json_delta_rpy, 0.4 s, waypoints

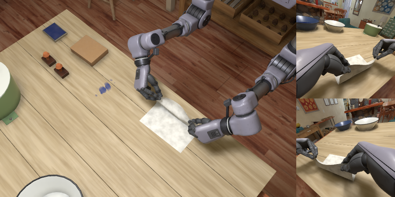R 521 -91 97, -17 71 -68, 98 17 -7, 0, tips 15 38 126, 21 51 126, 5 50 127, -12 41 59, -27 39 54. L 518 85 96, -17 -71 -68, -98 17 7, 0, tips 16 -37 126, 21 -51 126, 5 -49 126, -12 -42 59, -27 -39 54. Base. Camera 973 344 1120, -35 -38 -86, -70 71 -3

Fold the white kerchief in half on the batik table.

{"right": {"position": {"x": 51.9, "y": 1.8, "z": -21.1}, "rotation": {"roll": -0.4, "pitch": 16.2, "yaw": 0.0}, "grip": 0.01, "thumb": {"thumb_x": -0.2, "thumb_y": 10.1, "thumb_z": -3.0}, "index": {"index_x": 0.0, "index_y": -4.4, "index_z": -0.8}, "middle": {"middle_x": 0.0, "middle_y": -4.2, "middle_z": -2.1}, "ring": {"ring_x": 0.1, "ring_y": -0.2, "ring_z": 0.0}, "little": {"little_x": 0.3, "little_y": -0.9, "little_z": 1.4}}, "left": {"position": {"x": 45.9, "y": 4.1, "z": -21.4}, "rotation": {"roll": 0.1, "pitch": 16.3, "yaw": 0.0}, "thumb": {"thumb_x": -0.2, "thumb_y": -9.8, "thumb_z": -3.4}, "index": {"index_x": -0.5, "index_y": 5.5, "index_z": -2.0}, "middle": {"middle_x": 0.0, "middle_y": 3.8, "middle_z": -2.4}, "ring": {"ring_x": 0.2, "ring_y": 0.7, "ring_z": 0.7}, "little": {"little_x": 0.2, "little_y": -0.1, "little_z": -0.1}}, "base": {"forward": -0.2, "left": 0.2, "turn_left": 0.0}}
